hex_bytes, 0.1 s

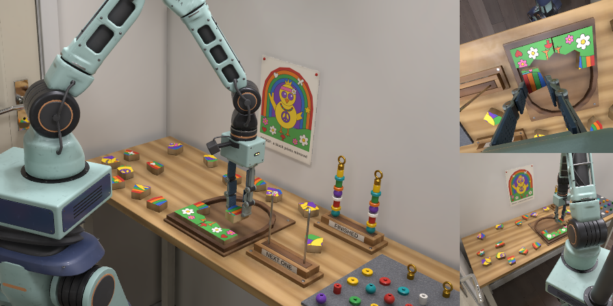R 55 763 1459, -1 100 1, -69 -1 73, 42. Base. Camera 848, 2 39 92, 100 -4 0

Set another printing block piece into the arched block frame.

8087D282C80C7F67FEBB5800800800
